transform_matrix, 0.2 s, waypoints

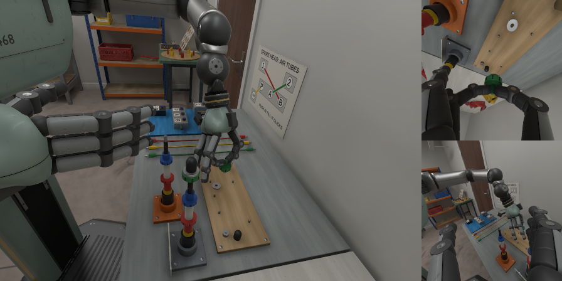R 368 -189 372, 30 95 -7, 94 -30 -12, 126, tips 0 -75 145, 23 74 147, 0 74 147, -23 74 147. L 562 -23 165, 25 -35 -90, 74 67 -5, 2, tips 0 12 128, 23 -80 145, 0 -8 130, -23 -81 143. Base. Camera 531 -424 503, -3 83 -56, 99 9 9
right matrix: 0.137 0.945 0.297 0.368 0.029 -0.304 0.952 -0.189 0.990 -0.122 -0.069 0.372; gripper: 0.126; thumb: 0.000 -0.075 0.145; index: 0.023 0.074 0.147; middle: 0.000 0.074 0.147; ring: -0.023 0.074 0.147
left matrix: -0.619 0.743 0.255 0.562 0.656 0.668 -0.351 -0.023 -0.431 -0.050 -0.901 0.165; gripper: 0.002; thumb: 0.000 0.012 0.128; index: 0.023 -0.080 0.145; middle: 0.000 -0.008 0.130; ring: -0.023 -0.081 0.143
base: 0.000 0.000 0.000

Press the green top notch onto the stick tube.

right matrix: 0.137 0.945 0.298 0.368 0.032 -0.304 0.952 -0.189 0.990 -0.121 -0.072 0.372
left matrix: -0.608 0.754 0.248 0.546 0.668 0.655 -0.355 -0.034 -0.430 -0.050 -0.902 0.215; gripper: 0.000; thumb: 0.000 0.005 0.123; index: 0.023 -0.079 0.145; middle: 0.000 0.006 0.121; ring: -0.023 -0.079 0.145
